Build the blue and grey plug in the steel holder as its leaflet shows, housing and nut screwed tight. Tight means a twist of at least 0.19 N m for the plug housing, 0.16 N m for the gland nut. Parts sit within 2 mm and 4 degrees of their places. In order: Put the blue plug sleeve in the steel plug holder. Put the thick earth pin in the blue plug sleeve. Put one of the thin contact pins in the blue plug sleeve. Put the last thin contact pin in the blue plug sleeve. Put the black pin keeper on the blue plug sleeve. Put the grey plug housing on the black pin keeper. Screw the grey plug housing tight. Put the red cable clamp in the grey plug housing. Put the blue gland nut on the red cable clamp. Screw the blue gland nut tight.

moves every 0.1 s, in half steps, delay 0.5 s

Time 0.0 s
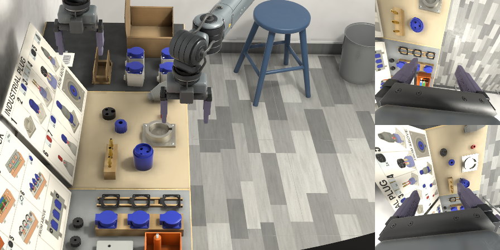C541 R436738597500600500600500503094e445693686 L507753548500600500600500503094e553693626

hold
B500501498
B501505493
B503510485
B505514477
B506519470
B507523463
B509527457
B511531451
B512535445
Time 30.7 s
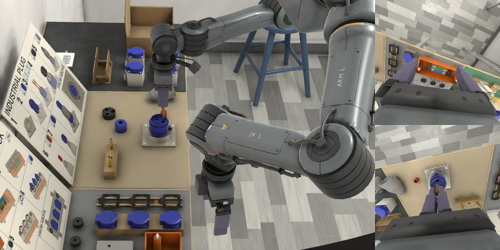C541 R492782598499600500503500400010e574721634 L524764480500600500522500402094e564665425

R500536500
R500534500
R500526500
R500516500
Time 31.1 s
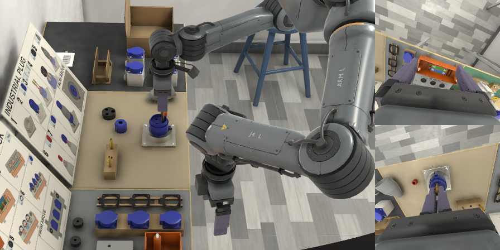C541 R491787598500600500503500400010e574722632 L524764480500600500522500402094e564665425

hold
R500502500
hold
hold
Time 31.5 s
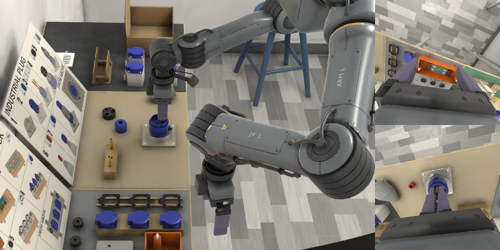C541 R492795598500600500503500400010e574722629 L524764480500600500522500402094e564665425

R500502500500500500510
hold
hold
hold
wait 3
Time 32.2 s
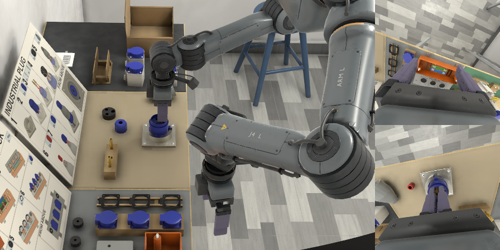C541 R491796598500600500503500400010e574722628 L524764480500600500522500402094e564665425

hold
R500482500
R499464498
R490458489
R480462476
R461480456
R447498441
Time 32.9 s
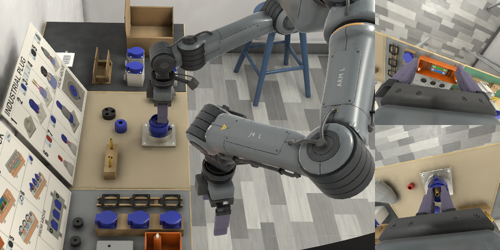C541 R491796598500600500503500400020e574722628 L524764480500600500522500402094e564665425

R438504430
R437506428
R437506428
R437506428
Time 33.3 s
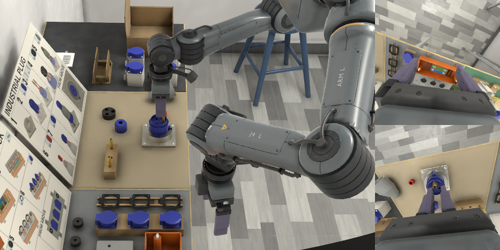C541 R489788595500600500503500400020e571722630 L525764480500600500522500402094e564665425

R437506428
R437506428
R442506435
R452508446
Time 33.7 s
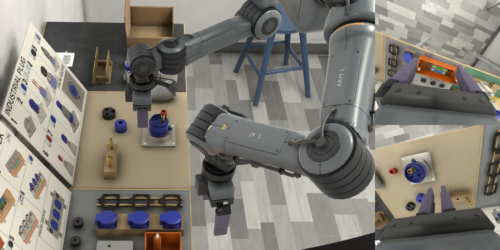C541 R476788581500600500503500400020e555724623 L524764480500600500522500402094e564665425

R471514467
R488516484
R496512495
hold
